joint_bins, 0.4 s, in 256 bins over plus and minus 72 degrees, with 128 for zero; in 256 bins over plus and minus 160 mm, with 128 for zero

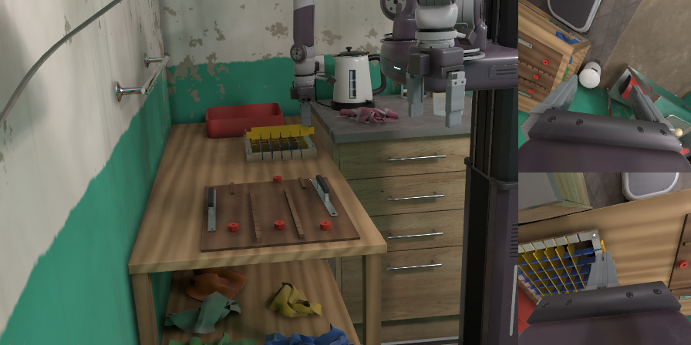R joints 40 47 26 103 2 4 -42, 317 -399 127, 0 0 -100, 0 100 0, 2. L joints 63 -2 38 115 0 29 -42, 187 433 318, -1 0 -100, -35 94 0, 94. Torso joints 923. Base. Camera 560 1507 571, -4 -95 -30, -100 6 -6

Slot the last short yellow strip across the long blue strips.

140 142 124 110 127 136 117 0 128 128 128 128 128 128 128 255 128 128 128 128
